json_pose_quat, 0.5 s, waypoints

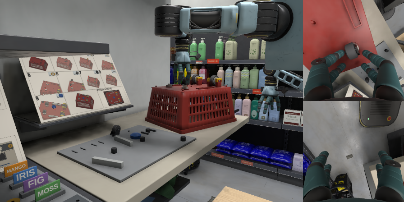R 334 -301 46, 0 0 -100, 0 100 0, 112, tips 19 -66 131, 19 66 131, -19 66 131, -19 -66 131. L 457 221 221, 0 0 -100, -93 37 0, 40, tips 18 28 131, 19 -28 131, -19 -27 131, -19 28 131. Base. Camera -363 887 303, 84 -51 -17, -52 -85 0
{"right": {"position": [0.334, -0.301, 0.046], "rotation": [0.001, 0.000, -1.000, 0.000], "gripper": 0.112, "thumb": [0.019, -0.066, 0.131], "index": [0.019, 0.066, 0.131], "middle": [-0.019, 0.066, 0.131], "ring": [-0.019, -0.066, 0.131]}, "left": {"position": [0.457, 0.221, 0.221], "rotation": [0.002, 0.560, -0.828, 0.000], "gripper": 0.040, "thumb": [0.018, 0.028, 0.131], "index": [0.019, -0.028, 0.131], "middle": [-0.019, -0.027, 0.131], "ring": [-0.019, 0.028, 0.131]}, "base": [0.000, 0.000, 0.000]}

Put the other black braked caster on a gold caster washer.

{"right": {"position": [0.334, -0.302, 0.046]}, "left": {"position": [0.459, 0.254, 0.246], "rotation": [0.007, 0.630, -0.776, -0.006], "gripper": 0.033, "thumb": [0.018, 0.025, 0.131], "index": [0.019, -0.026, 0.131], "middle": [-0.019, -0.025, 0.131], "ring": [-0.019, 0.026, 0.131]}, "base": [-0.001, 0.000, 0.000]}
